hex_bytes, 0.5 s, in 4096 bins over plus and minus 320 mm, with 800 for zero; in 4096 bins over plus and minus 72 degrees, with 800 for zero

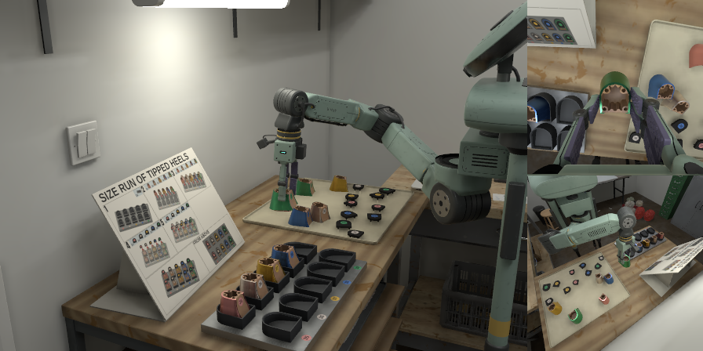R 50 455 1371, -7 100 3, 33 -1 94, 48. Base. Camera 1451, -1 29 96, 100 2 0

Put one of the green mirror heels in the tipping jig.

67755E8527F87A68B4B26800800800
